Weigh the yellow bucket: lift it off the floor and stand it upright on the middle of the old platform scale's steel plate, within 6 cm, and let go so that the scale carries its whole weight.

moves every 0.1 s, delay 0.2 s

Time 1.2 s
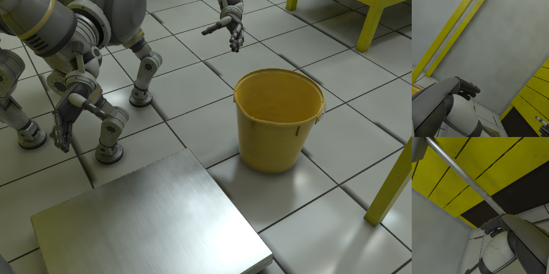C545 R439625377562516423422526443081t513490603i518589604m503590605r489590602l476588586e398547412 L509625469434513425426509567081t513510603i518411604m503411605r489410602l476412586e488561546

hold
R498503500 L498504500e500504501
R496510501500500501500e501508500 L496513501500500501500e500512503
R496518501500500502500e503514500 L496521501500500502500e500520506
R499522500e505518500 L499523500e502523506
R501521499e506519501 L502521500e504522505
R503518499500500499500e505517500 L504516499500500499500e505519508
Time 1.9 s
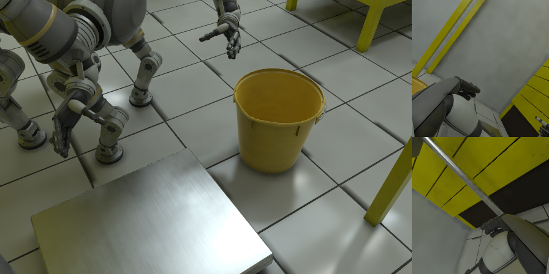C545 R437633377561517423422525443081t513490603i518589604m503590605r489590602l476588586e399552413 L507633469434511426426508567081t513510603i518411604m503411605r489410602l476412586e489569547

R505511500500500498500e504512499 L505509499500500498500e504512507
R505504500 L504501499e503503503
hold
R499500500
hold
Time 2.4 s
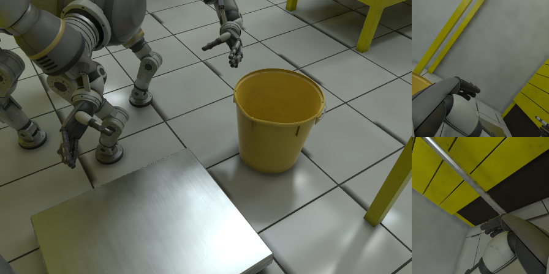C545 R439637377562515423422526443081t513490603i518589604m503590605r489590602l476588586e401558412 L509637469434513426426509567081t513510603i518411604m503411605r489410602l476412586e491574550

hold
R506498498499497502500t500503501i500497501m500497500r500497500l500498501 L501500507
R513495496497494504500t500505501i500495501m500495500r500495500l500497502 L503499515
R521492494494492506500m500495500r500495500 L505498524
R528490493493489508500t500505500i500496500m500495500r500495500 L506497531
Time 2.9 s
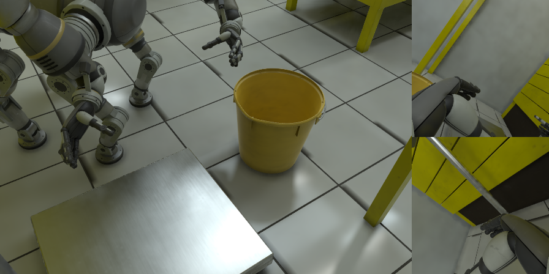C545 R442636376565516425424523439081t513492604i518586605m503587605r490587602l476586587e402557411 L510637472434513426426509567081t513510603i518411604m503411605r489410602l476412586e491573552

R532489494492487509500t500506501i500497500m500499500l500497502 L507496537
R533490497492487510500t500518501i500491501m500496500e512500487 L507496539
R534491499492487510500t500502500i500499500m500499500e513500487 L507496540
R535491501492487509500t500496499i500502500m500499500e513501490 L508496540
R535492503492487509500e512501491 L508496541
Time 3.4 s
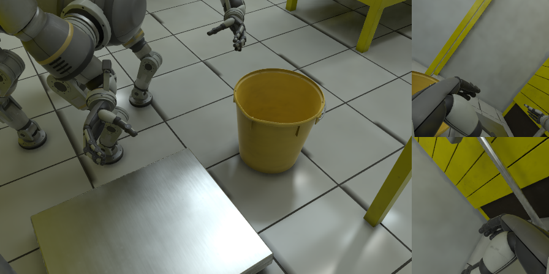C545 R460631374577519440438500421061t513506605i518578606m503582605r490582602l476582589e408558405 L514635492434513426426509567081t513510603i518411604m503411605r489410602l476412586e491570565

R535493505492486510500e512501491 L508496540
R535494508492486510500e513501492 L507496537
R535496510492487509500e514501493 L506496533
R534497511492487509500 L504498526
R533498512492487510500 L504499518
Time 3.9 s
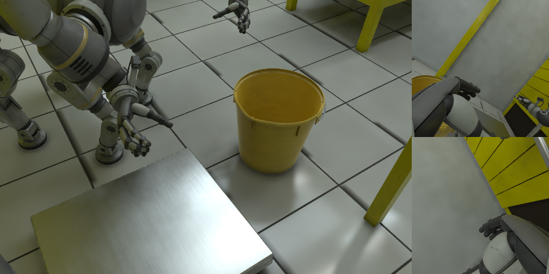C545 R480628378587526457462477410072t513497604i518582606m503582605r490582602l476582589e415558401 L518633513435513425426509567081t513510603i518411604m503411605r489410602l476412586e493566574

R533499514492486510500 L502499509
R532499516492486509500
R531501518492487509500
R530502519492487510500
R529503520492487510500
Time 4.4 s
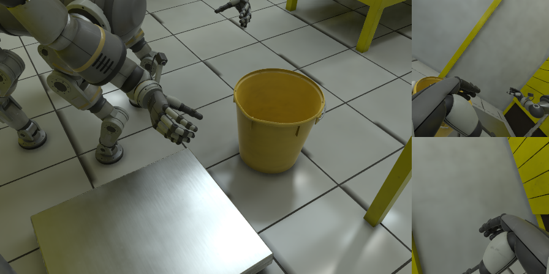C545 R498627387589537475492459409072t513497604i518582606m503582605r490582602l476582589e422560399 L519633518434512426426509567081t513510603i518411604m503411605r489410602l476412586e493565575

R527504522492486509500e515502496
R526505524492486509500e515502497
R524506524492487510500e513503499
R522508527492487510500e512503501
R521509528493487510500e513503502
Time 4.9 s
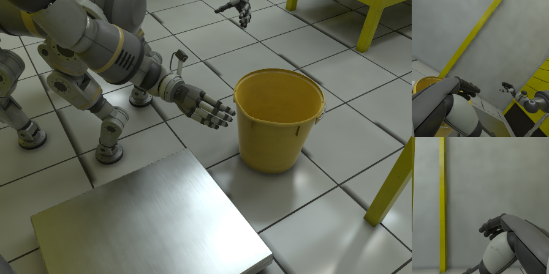C545 R513630400585551490523446419072t512497604i518582606m503582605r490582602l476582589e429562398 L519633518434512426426509567081t513510603i518411604m503411605r489410602l476412586e493565575

R519509528493487510500
R517510529492486510500
R515511529492486509500
R514512529492487509500
R511513530492487510500
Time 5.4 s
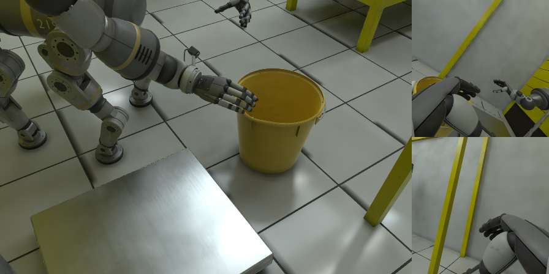C545 R524636416575566502552442437072t513497604i518582606m503582605r490582602l476582589e436564400 L519633518434512426426509567081t513510603i518411604m503411605r489410602l476412586e493565575

R510513530492487510500e513504503
R508513529492487510500
R507514529492487510500
R504514529492487510500
R502515529492486510500
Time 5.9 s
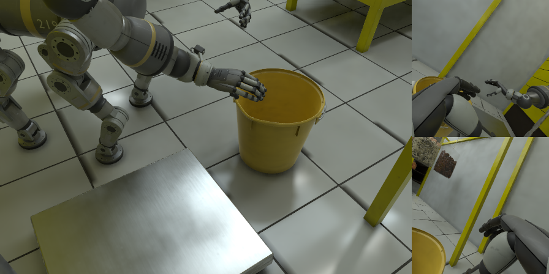C545 R529645433560580508576447462072t513497604i518582606m503582605r490582602l476582589e442567403 L519633518434512426426509567081t513510603i518411604m503411605r489410602l476412586e493565575

R501515528493486510500
R501514527492487509500
R498515527492487509500e512503508
R497515525492487510500e513502507
R497514522493488509500e511502507
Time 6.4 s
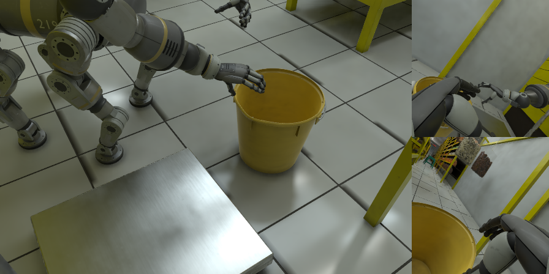C545 R528653449542590508591459492072t513497604i518582606m503582605r490582602l476582589e448569407 L519633518434512426426509567081t513510603i518411604m503411605r489410602l476412586e493565575

R496512519494490508500
R496509515495492506500
R497506510497494504500
R498503505498497503500
R500501502499499501500
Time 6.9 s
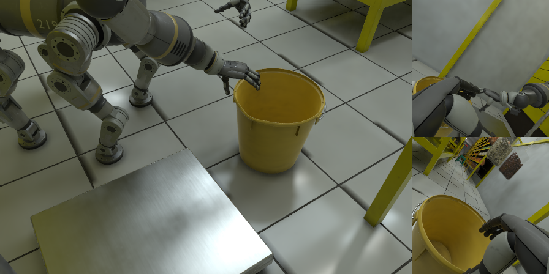C545 R526659458528596504595471512072t513497604i518582606m503582605r490582602l476582589e453570411 L519633518434512426426509567081t513510603i518411604m503411605r489410602l476412586e493565575

hold
hold
R498510500501498499500t500503500i500499500m500498500r500499500
R496520501501495499500t500506500i500496500m500495500r500495500l501498501
R495528501500493499500
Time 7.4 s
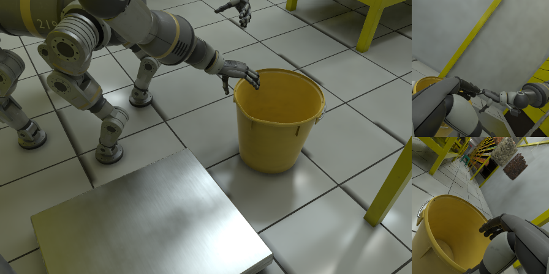C545 R526661458528596504595472515071t513498604i518582606m503582605r490582602l476582589e453571412 L519633518434512426426509567081t513510603i518411604m503411605r489410602l476412586e493565575

R496532501500492498500t500506500i500497500m500495500r500495500l500497501
R496531501500494498500t500506500i500497500m500495500r500495500l500496502
R499525500500497499500t500506500i500496500m500495500r500495500
R499519500t500505500m500495500r500495500l500496501
R500512499t500505500i500496500m500495500r500495500l500494501
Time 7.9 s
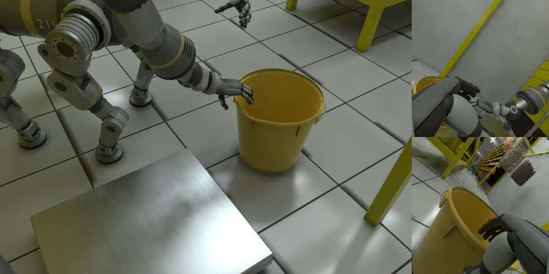C545 R524677459530595508592469525055t513507604i518576606m503574605r490574602l477578591e462574426 L519633518434512426426509567081t513510603i518411604m503411605r489410602l476412586e493565575

R502506500t500504500i500497500m500495500r500495500l500493501
R504502501500500500500t500504500i500496500m500495500r500495500l500494500
R503500501t500504500i500496500m500495500r500495500l500495500
R503500500i500496500m500495500r500495500l500496500
R503500501t500503500i500496500m500495500r500495500l500495500
